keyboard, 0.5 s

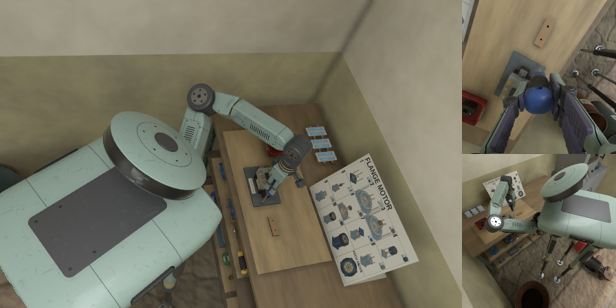R 377 1128 600, 0 100 0, -75 0 -66, 31. Base. Camera 1341, 16 83 53, 98 -19 0

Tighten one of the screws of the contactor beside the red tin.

> d6 r19 w16 q55 x9
